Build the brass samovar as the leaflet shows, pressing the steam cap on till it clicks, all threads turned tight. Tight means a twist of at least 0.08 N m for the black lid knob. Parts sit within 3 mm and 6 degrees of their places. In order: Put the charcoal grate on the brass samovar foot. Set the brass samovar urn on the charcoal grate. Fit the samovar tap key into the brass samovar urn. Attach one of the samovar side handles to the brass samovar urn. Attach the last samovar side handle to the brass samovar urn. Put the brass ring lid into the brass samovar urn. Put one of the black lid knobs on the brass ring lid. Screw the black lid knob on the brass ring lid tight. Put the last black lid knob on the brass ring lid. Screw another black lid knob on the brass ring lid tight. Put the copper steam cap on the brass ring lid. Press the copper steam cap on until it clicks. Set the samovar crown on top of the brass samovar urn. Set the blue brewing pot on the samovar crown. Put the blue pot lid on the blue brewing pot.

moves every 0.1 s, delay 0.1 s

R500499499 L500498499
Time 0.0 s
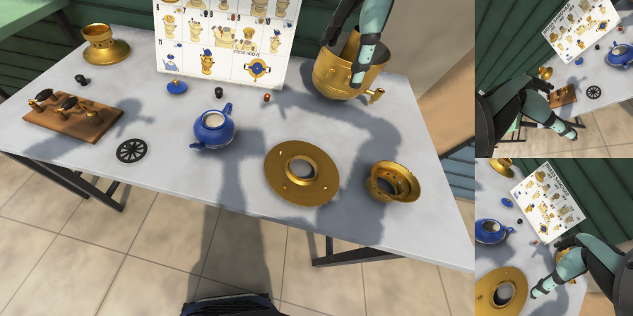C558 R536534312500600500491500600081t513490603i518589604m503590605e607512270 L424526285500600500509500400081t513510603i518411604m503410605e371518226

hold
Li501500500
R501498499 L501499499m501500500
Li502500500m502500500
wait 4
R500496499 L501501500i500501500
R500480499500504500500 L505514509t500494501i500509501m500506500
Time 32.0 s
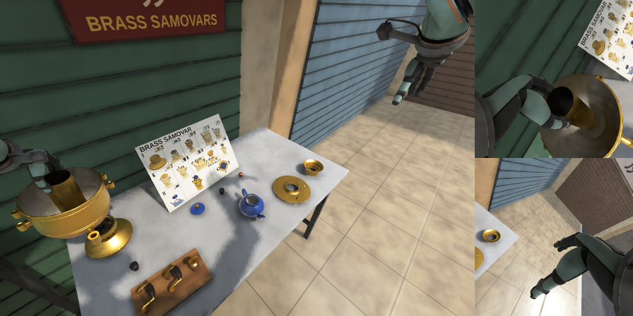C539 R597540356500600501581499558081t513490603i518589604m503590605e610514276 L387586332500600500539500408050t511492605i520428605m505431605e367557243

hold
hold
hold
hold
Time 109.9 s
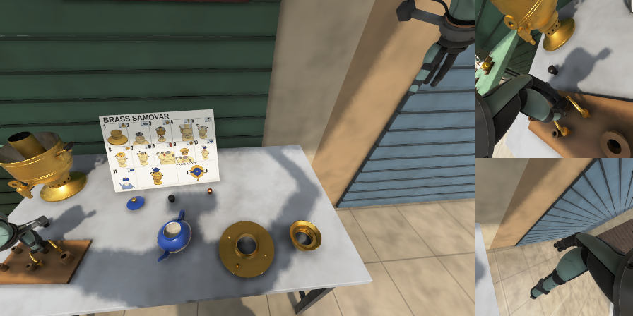C543 R597537348500600501581499558081t513490603i518589604m503590605e612512269 L354644310511599492579486440017t513476605i520447606m506447606e366556236

Lt501488496i499504498m499506497
Lt502480493i499506497m500509496
Lt502480493i499508497m500509496
Lt502481494
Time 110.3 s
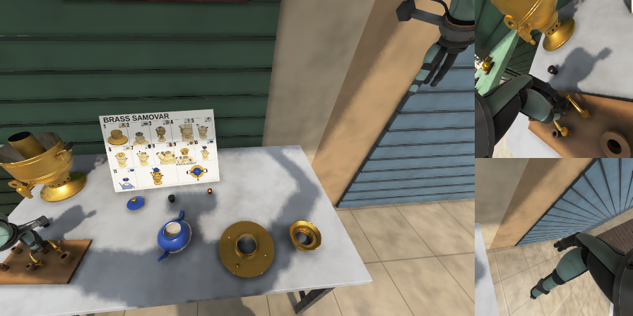C543 R597537348500600501581499558081t513490603i518589604m503590605e612512269 L354644310511599492579486440014t513475604i520448605m505449605e366556236

hold
hold
L500486499
L499473498500499500500
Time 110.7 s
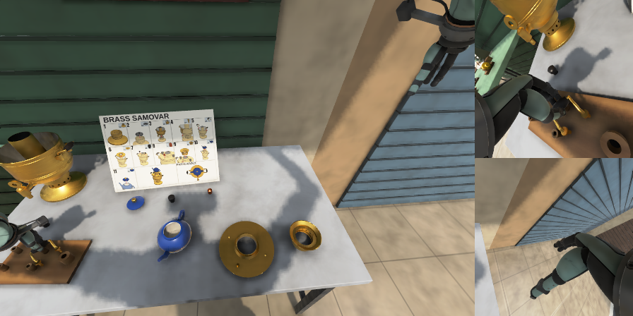C543 R597537348500600501581499558081t513490603i518589604m503590605e612512269 L354644310511599492579486440013t513474604i520448605m506449605e366556236

L493464493500495501500
L484460486501490501500
L476462478501485502500
L470466473501481503500
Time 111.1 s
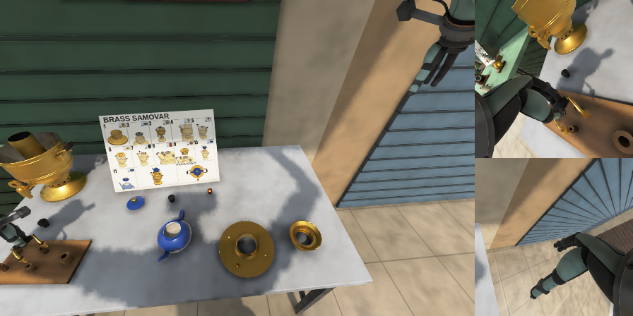C543 R597537348500600501581499558081t513490603i518589604m503590605e612512269 L351631307511599494584487447013t513474604i520448605m506449605e365547231

L467469471501479503500
L465471470501478503500
L465472470500477504500
L465472470500475505500
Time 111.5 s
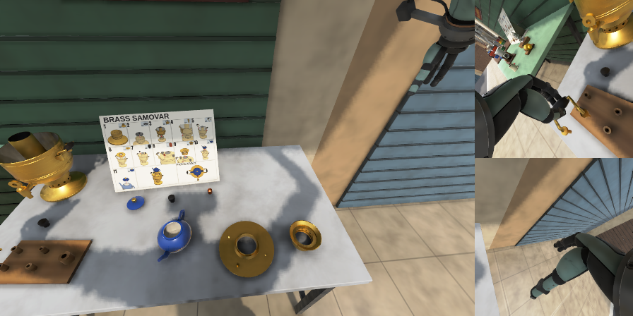C543 R597537348500600501581499558081t513490603i518589604m503590605e612512270 L336617295508600498596492475013t513474604i520448605m506449605e366536224

L465473470500475505500
L465473470499475504500
L466473470499476504500
L466473470499477504500
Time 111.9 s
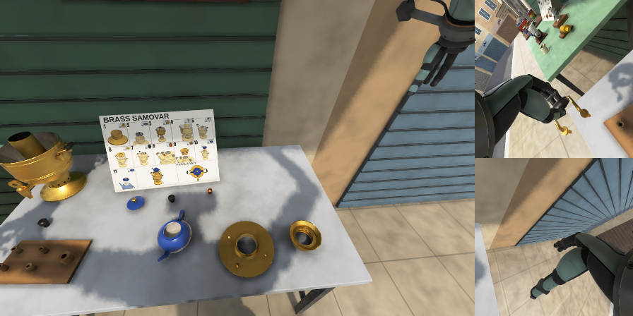C543 R597537349500600501581499558081t513490603i518589604m503590605e612512270 L320606282502600500599498513013t513474604i520448605m506449605e367531220

L465472470498478504500
L465473471498480504500
L468475473498484503500
L472478476498487502500
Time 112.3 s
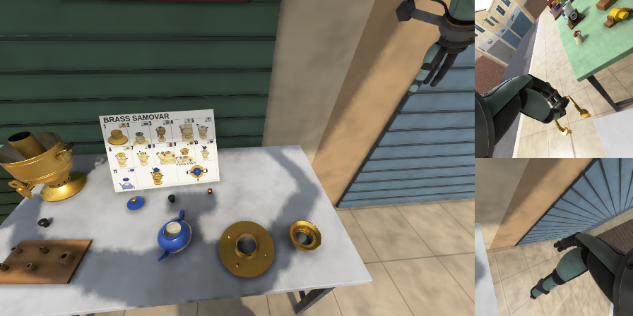C543 R597537349500600501581499558081t513490603i518589604m503590605e612512270 L306595271497600499591503541013t513474604i520448605m506449605e367530220

L484487485499493502500
L496495495
hold
hold
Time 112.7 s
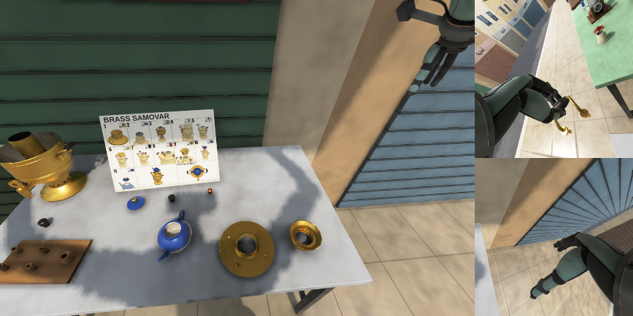C543 R597537349500600501581499558081t513490603i518589604m503590605e612512270 L296589263495600496583506555013t513474604i520448605m506449605e367531221

hold
hold
B500502497
B498510488
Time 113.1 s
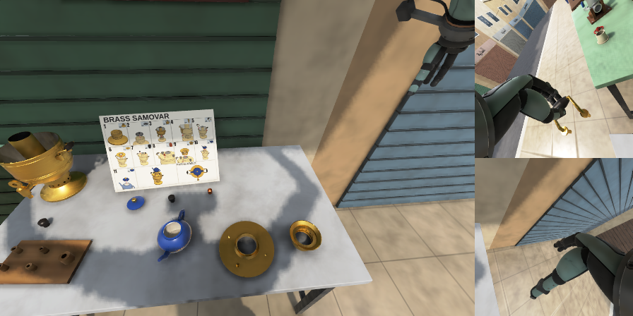C543 R597537349500600501581499558081t513490603i518589604m503590605e612512270 L296589263495600496583507555013t513474604i520448605m506449605e367532221

Li498509497m499509497 B497521475
B496531462
B495540451
B494548441
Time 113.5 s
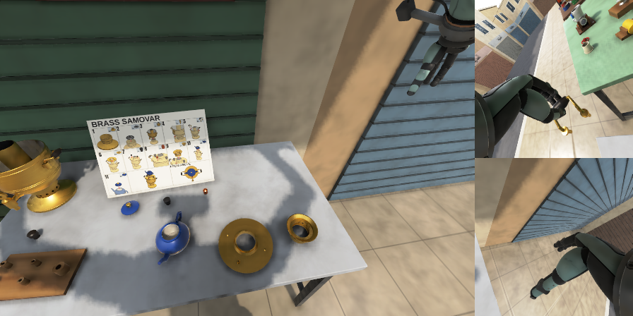C543 R597538348500600501581500558081t513490603i518589604m503590605e612512272 L296588263494600496583507555013t513474604i520448605m505449606e367531219

B494554434
B494557429
B494559426
B494560426
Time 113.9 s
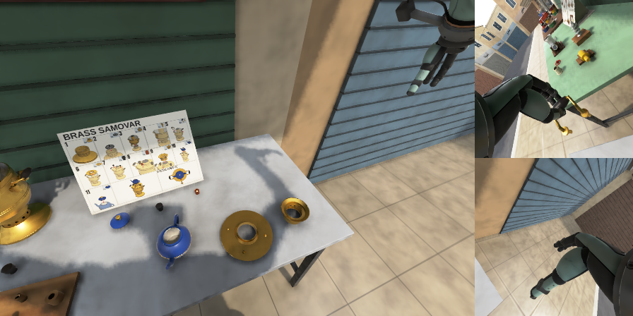C542 R597537349500600501581499558081t513490603i518589604m503590605e613512274 L296589263495600496583507555013t513474604i520448605m505449606e370532219

B494558429
B494554433
B494548440
B495541450
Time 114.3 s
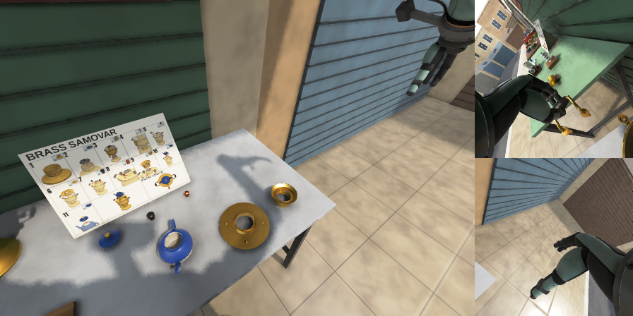C542 R597537349501600501581499558081t513490603i518589604m503590605e614512274 L297589263495600496583506555013t513474604i520448605m505449606e370532219

B496532461
B497521473
B499511486
hold
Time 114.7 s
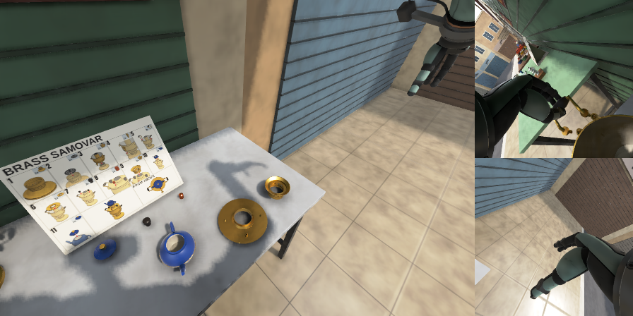C542 R598537349501600501581499558081t513490603i518589604m503590605e614512271 L297589263495600496583506555013t513474604i520448605m505449606e369531221

hold
hold
hold
hold
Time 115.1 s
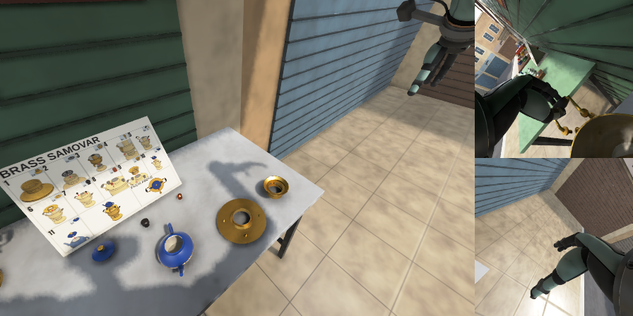C543 R597537349500600501581500558081t513490603i518589604m503590605e612512269 L296588263494600496583507555013t513474604i520448605m505449606e366531221

hold
hold
hold
L501498498
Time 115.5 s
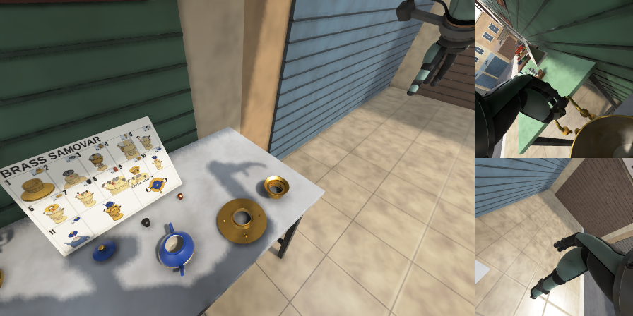C543 R597537349500600501581499558081t513490603i518589604m503590605e612512270 L296589263495600496583507555013t513474604i520448605m505449606e367532221

L498502493500497501500
L496507489499495501500
L497512492499496501500
L499514497
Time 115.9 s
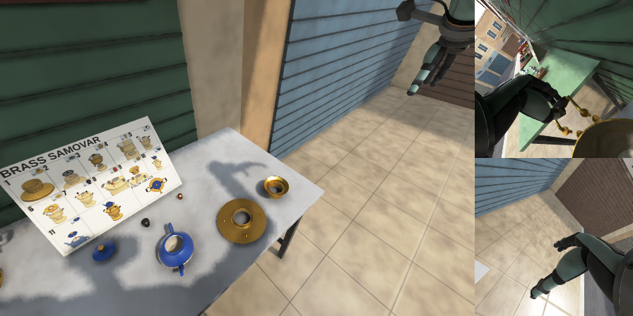C543 R597537349500600501581499558081t513490603i518589604m503590605e612512270 L295591260494600495581508558013t513474604i520448605m505449606e367532221

L500509499500499500500t501482494
hold
hold
hold
hold
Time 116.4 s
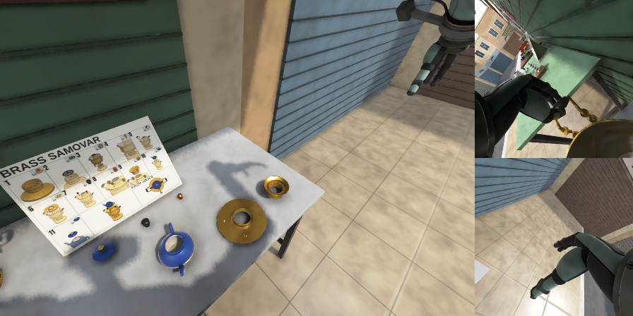C543 R597537349500600501581499558081t513490603i518589604m503590605e612512270 L295595260494600495580508559013t513474604i520448605m505449606e366534222

hold
L502500499500499500500
L503502499499499499500
L502503499499499498500
L502503500499498498500
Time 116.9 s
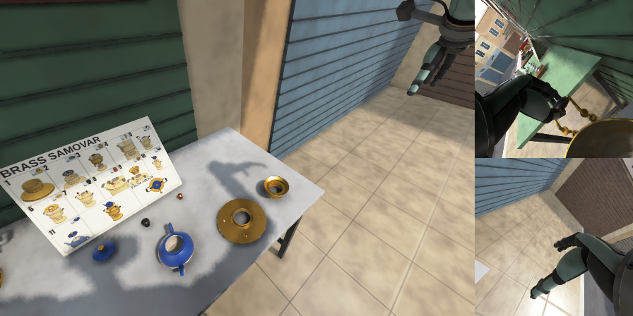C543 R597537349500600501581499558081t513490603i518589604m503590605e612512270 L295596260495600494580508560013t513474604i520448605m505449606e366535223

L502502500
hold
hold
hold
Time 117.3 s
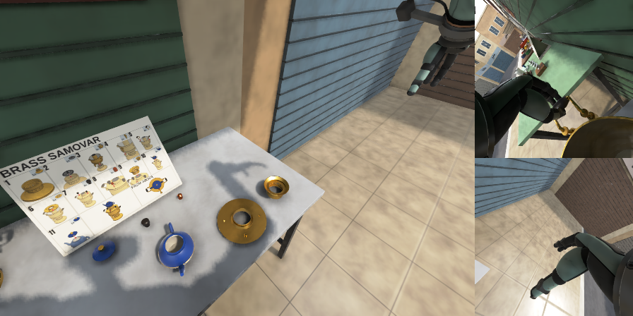C543 R597537348500600501581499558081t513490603i518589604m503590605e612512270 L295598260497600493579507561013t513474604i520448605m505449606e366537224

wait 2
L501501499
L502504499
L502503499
hold
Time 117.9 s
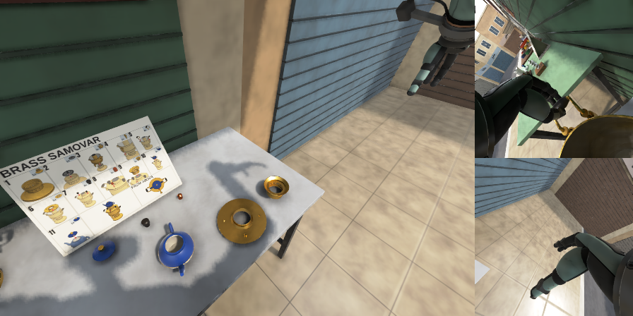C543 R597537349500600501581499558081t513490603i518589604m503590605e612512270 L296599260497600493579507561013t513474604i520448605m505449606e366537224

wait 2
L501498499
L501499499
L501502499
L501502499
